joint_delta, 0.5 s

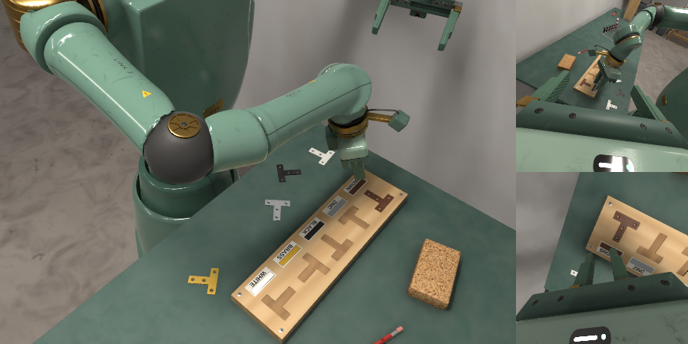R joints 87 8 -94 91 -134 81 25, 478 81 65, 17 26 -95, 63 -77 -10, 28. L joints 25 63 -1 119 -84 78 -64, 444 235 271, 26 -88 -40, -95 -30 3, 110. Torso joints 285. Camera 719 -481 676, -45 50 -74, 74 67 0

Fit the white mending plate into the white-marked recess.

R482554496589524410360497
